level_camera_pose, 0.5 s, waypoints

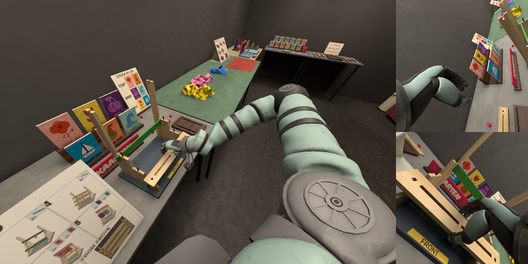R -93 478 354, -22 97 14, -88 -26 41, 42, tips 13 9 104, 21 63 106, 5 63 105. L -487 226 74, -10 96 25, 29 26 -92, 18, tips 13 -24 105, 20 -54 105, 6 -54 105. Base. Head -33 38. Camera 585, 4 69 73, 100 -6 0
R477620338478597514412474541042t500500500i500500500m500500500 L378556268490596525529526408018t500500500i500500500m500500500 B500500500 E500500

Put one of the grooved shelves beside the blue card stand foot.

R477622339476596512412474540027t500511499i500495499m501495499 L378556268490596524529526408018m500499500 E501500
